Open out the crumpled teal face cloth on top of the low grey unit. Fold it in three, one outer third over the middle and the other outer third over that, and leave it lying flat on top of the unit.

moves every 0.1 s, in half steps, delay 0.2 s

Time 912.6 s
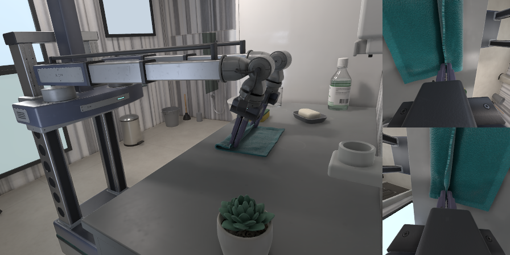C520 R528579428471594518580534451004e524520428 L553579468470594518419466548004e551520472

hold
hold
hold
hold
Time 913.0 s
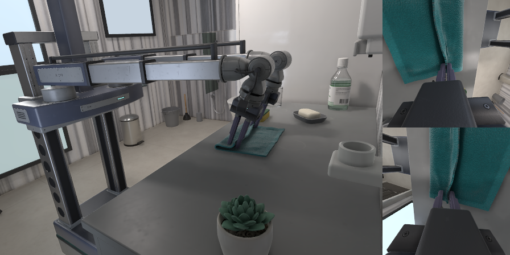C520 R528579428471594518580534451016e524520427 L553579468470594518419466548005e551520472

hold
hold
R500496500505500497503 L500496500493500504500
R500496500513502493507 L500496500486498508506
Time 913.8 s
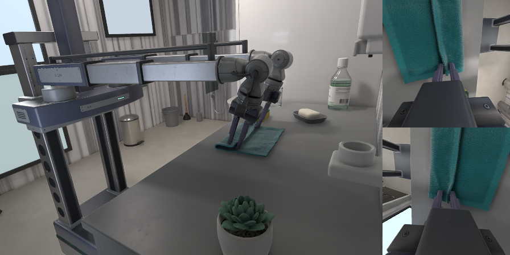C520 R529579427480593531582533454027e519520420 L554579468463593503421467551022e556520480

R523490486514506476500 L525490485472494503500
R539496477504506470500 L539494477471494493500
R548498471498506469500 L548498471474494486500
R553498467496508468500 L551498468475494484500
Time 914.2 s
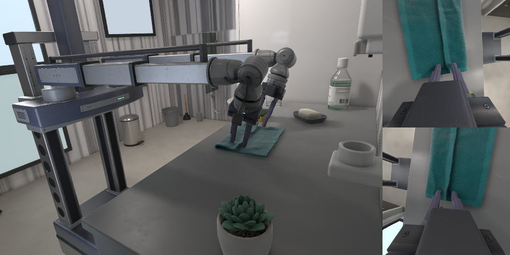C520 R534577424497591542586524454027e514520411 L559577465461590483419475554028e562520488

R554494469494508469500 L551494468477494483500
R550490470494508469500 L550492470477494483500
R543488474495506474500 L543490474479494485500
R530488482497504480500 L530490482485494490500
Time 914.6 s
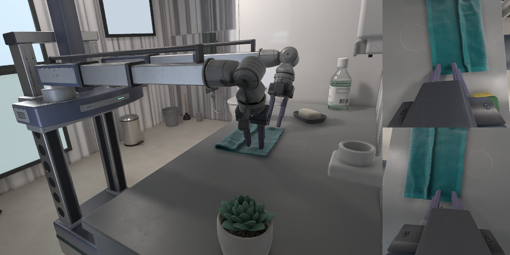C520 R547577416523590538586500448027e512520407 L572576457474589463415497552028e566520492

R516492492 L516492492492496494500
R504494499499500496500
L498496501
R498496501
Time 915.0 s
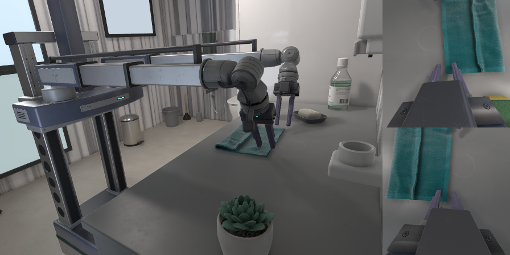C520 R550576415529588537585494448027e511520406 L575576455478588458414503550028e567520493

R498498501 L498498501
R498504501493502504500 L498504501505502497500
R498510501487502507500 L499510502513502493500
R500516500480500511500 L499516502520500489500
R499520498475500515500 L499520502525498485500
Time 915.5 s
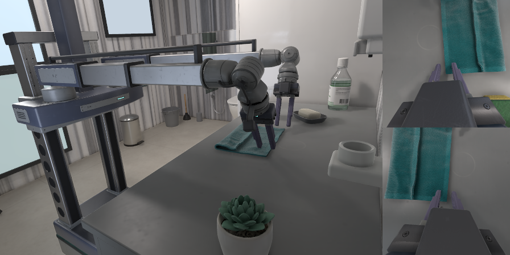C520 R550578414526591531585494447027e512520408 L575578455481591464414503551028e565520491

R498518501473502515500 L499518502526500483500
R498514501471502516500 L499514502526500483500
R498510501471502516500 L501510502526500483500
R498506499473500515500 L501508502526498483500
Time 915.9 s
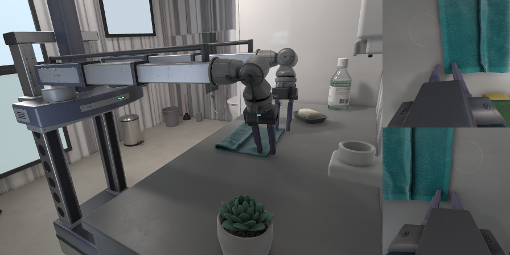C520 R550581414517598514585493448027e518520418 L575581455492598480414503551028e559520481

R499506498477500514500 L502508499523498486500
R498506499482502511495 L502506499518500489493
R496506499 L501506502
R494506502499500502488 L497506503504500499487
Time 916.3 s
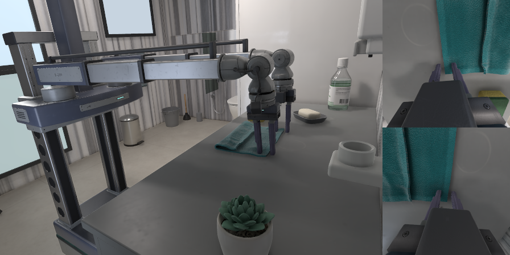C520 R550582414506600497585493448025e524520427 L575582456502600496414504551027e554520472

R496506499501500502500 L497506505502500501500
R499504498501500502493 L501504502502500501492
R496504499 L501504502
R499504498500500500500 L501504502501500502500
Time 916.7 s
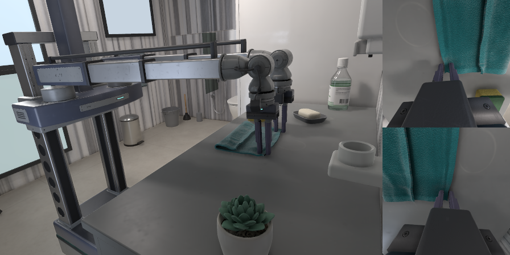C520 R548582415503600497585496448006e524520428 L573582457501600499414501552008e553520471

R498504499502500501500 L499504502501500502495
R496504501 L497504503
hold
R496504499501500502500
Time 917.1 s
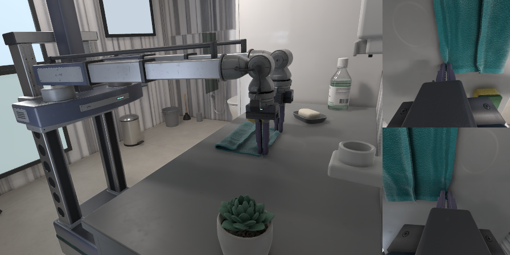C520 R548582416503600498585497448005e524520428 L573582457501600500414501552004e553520472

hold
hold
R496504501498500492500 L499504502495500495500
R492502502496500485500 L495502503487500489500
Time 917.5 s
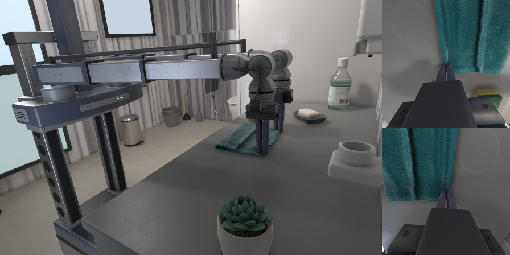C520 R548582416502600498585497448005e524520428 L573582457501600500414501552004e553520472

R489498505495498474500 L491498504479500483500
R489492507494498469495 L489494505475500478500
R487486507491500467500 L487486506473498476500
R487478507491500465500 L486478508471498475500
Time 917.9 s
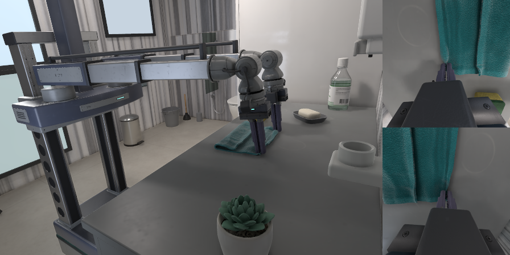C520 R546581417519598494584480449004e512520432 L571582458513598487416518551003e543520480

R486468510490500463500 L484468508471500475500
R481460513492500463500 L478460512472500474500
R470456518490500463500 L470454518472500472500
R459454523491500465500 L459452523472500474500
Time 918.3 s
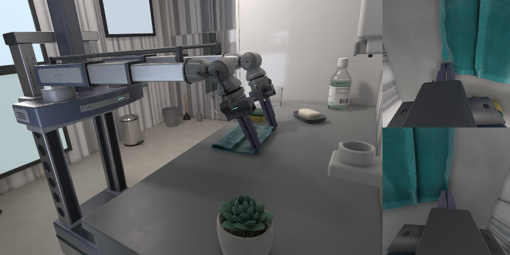C520 R543575419547587487574453452002e494520438 L567575460533588465422546543003e528520494

R447456533492500469500 L448456530475500478500
R437462537493500475500 L439462537481500482500
R430476541494500485500 L432476541491500488500
R430494541495500497500 L430492541501498496500
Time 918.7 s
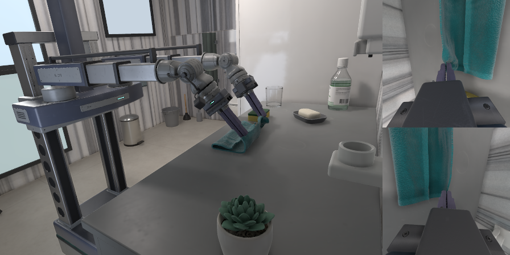C520 R531567426563575482563436455001e472520448 L556567467546575452431563534003e509520509

R437516537497502513500 L439516537513498503500
R449532528497504528500 L452532531525496510500
R469540515499504535500 L472540520531496517500
R487538506501504535500 L488538509530496519500
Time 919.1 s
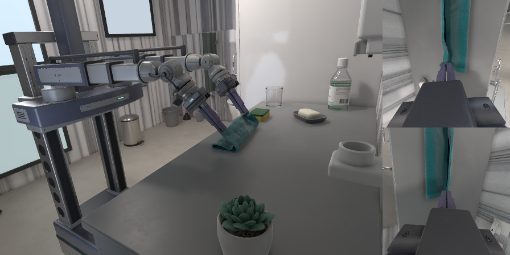C520 R519572433553582479569443455001e462520457 L544571474544582463428557540003e497520513

R496530499502504531500 L499530504525498518500
R498520499502502524500 L499520502520498513500
R498510501 L499510502512498507500
R498502501501500504500
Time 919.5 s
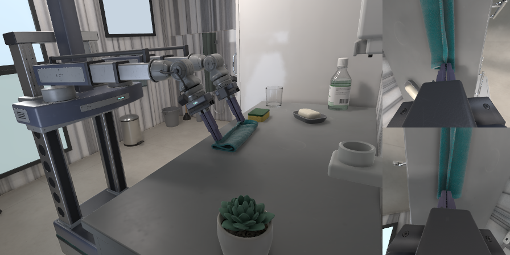C520 R518577433537591479578458453001e472520457 L543577475535591477422542546003e502520505

hold
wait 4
R502498499
hold
hold
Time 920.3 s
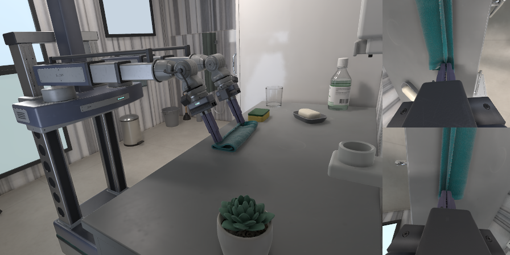C520 R518578433535591480579460453001e473520457 L543578475534591479421540547003e502520503

hold
L499496502
L497498505
L495498505
R498498501500500500515 L497498505500500500513
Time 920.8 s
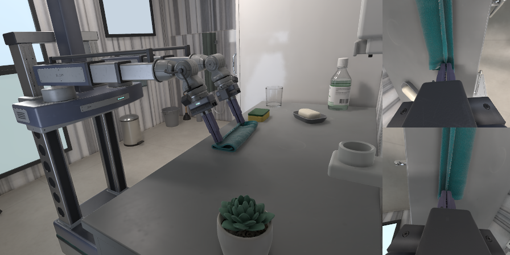C520 R518578433535591480579460453001e473520457 L543578475534591479421540547003e502520504

hold
L499498502
hold
hold
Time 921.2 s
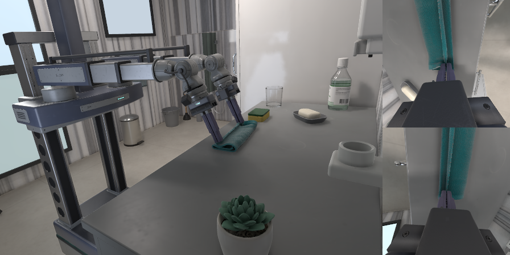C520 R518578433535591480579460453003e473520457 L543578476534591479421540547003e502520504

hold
R498496501500500500506 L498496501500500500506
R497494503505498495500 L496494501492502502500
R491490506509498487510 L492490502484504502511
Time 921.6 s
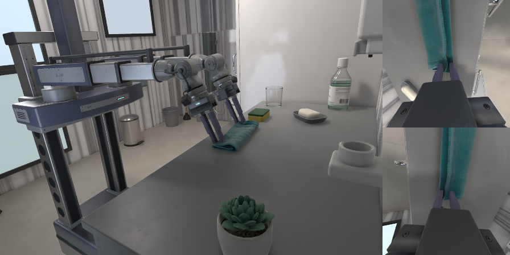C520 R518578433535592480579460453021e473520456 L543578476534591479421540547020e501520505

R487486507515496479500 L489486505474506505500
R486480508521494476512 L487482507469508508513
R484482500527492478500 L493482512469508515500
R484482494531492484513 L500482516472508518513
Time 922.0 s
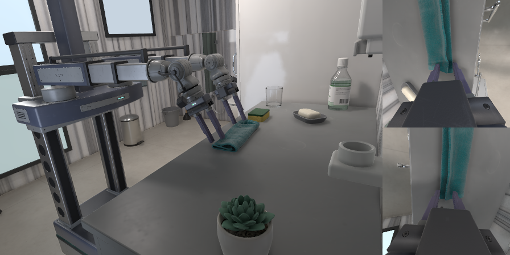C520 R516575434547588491574455451041e464520452 L541575477529588462421545543042e502520514

R484482488532492489500 L507482519475508523500
R483480484533490491513 L508478521476510527512
R485478481533490493500 L508476521476510527500
R485474481535490493512 L508474523478510527511
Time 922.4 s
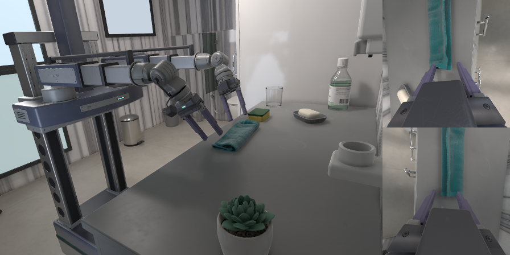C520 R512572432555582514574460445063e457520438 L542572480513582444417539539063e512520527

R485468481535490493500 L510470522478510527500
R485466481533490493507 L510466522478510525507
R488468485527492493500 L507468519481508522500
R489472490521494494500 L506472515486506516500
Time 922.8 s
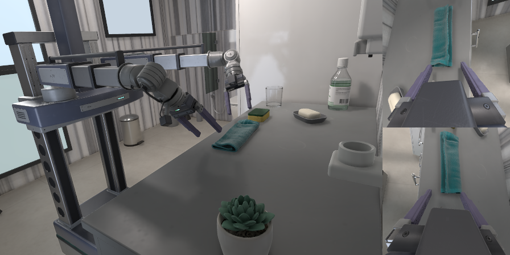C520 R510567428557574535576469442079e455520421 L544567485495574433413530540079e525520537

R493484496512496497500 L502484508492504508500
hold
hold
hold
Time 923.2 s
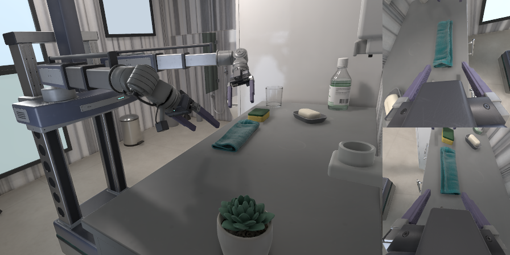C520 R508562426558567547577475442080e454520415 L545562487486567427412525541080e530520541

L495508495507502504500
L487518489515504509500
L481526482522508513500
L476532479528510513500
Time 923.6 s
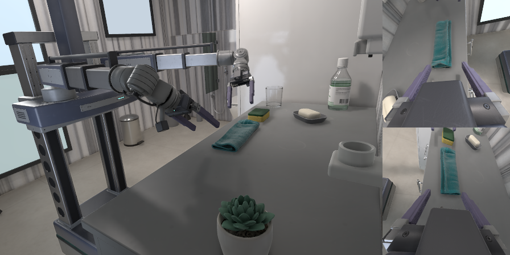C520 R508562426557567547577474442080e454520415 L543565485481571433412519544080e531520537

L476534479532508512500
L479534483533508508500
L485536490532504498500
L493536496532502487500
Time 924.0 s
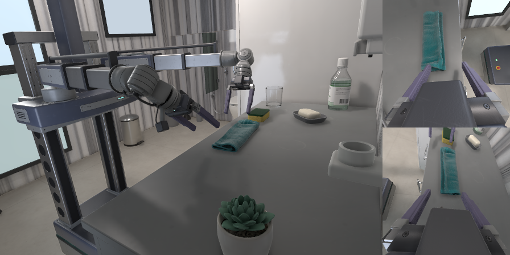C520 R508562426557567547577474442080e454520415 L539572482472582450414502552080e533520523

L496528499527500485500
L500516500518500489500
L501500502503500497500
L501486502491500504500
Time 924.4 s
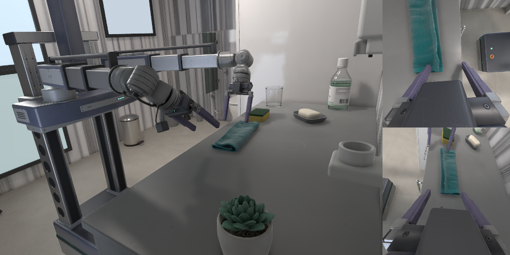C520 R508562426558567547577474442080e454520415 L538578481479592467415500552080e529520514

L502474506478500512500
L504464507473500513500
L509460512469498508500
L515460519467496500500
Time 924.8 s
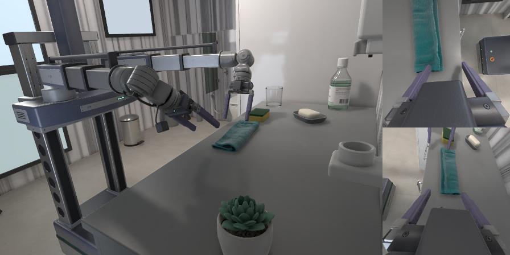C520 R508562426558567547577474442080e454520415 L539573482473584453414501552080e533520521

L518458522467494494500
L519458524469492492500
L516464523473492493500
L512470515480494493500
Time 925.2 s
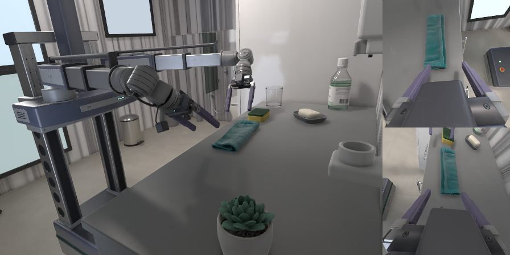C520 R508562426558567547577474442080e454520415 L543565487478571433413516546080e533520535

L508482506
hold
hold
hold
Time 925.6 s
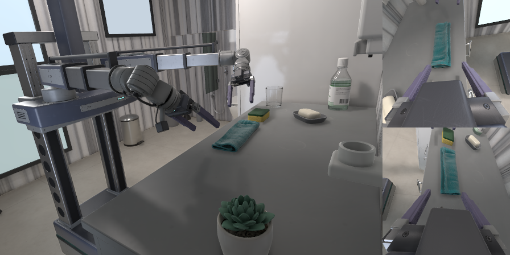C520 R508562426558567547577474442080e454520415 L545562488481567428412521543080e532520541

hold
hold
hold
L499496502
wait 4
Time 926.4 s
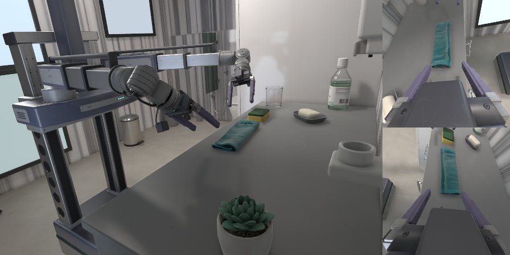C520 R508562426558567547577474442080e454520415 L545562488481567428412521543080e532520541

hold
hold
hold
hold
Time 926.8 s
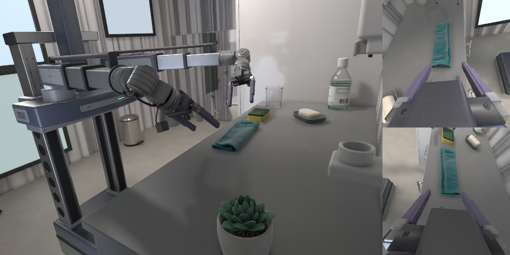C520 R508562426558567547577474442080e454520415 L545562488481567428412521543080e532520541

hold
hold
hold
hold
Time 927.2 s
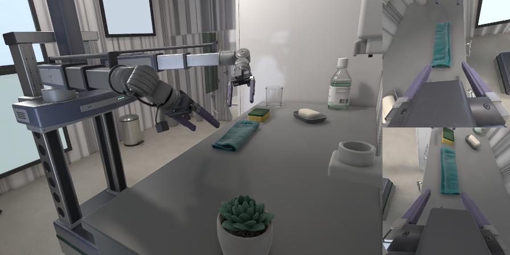C520 R508562426558567547577474442080e454520415 L545562488481567428412521543080e533520541

done
